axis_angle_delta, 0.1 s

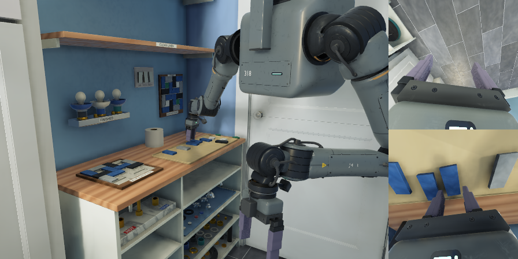R -82 -847 44, 8 -12 -99, 82 57 0, 45. L 268 219 55, 9 5 -99, 2 100 5, 94. Base. Camera 677 685 465, -45 -87 -21, -89 46 0

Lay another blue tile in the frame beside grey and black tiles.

right position: 0.0 0.0 -0.2; rotation: -0.12 0.11 -0.99 0.2
left position: 0.0 0.0 0.0
base: 0.0 0.0 0.0
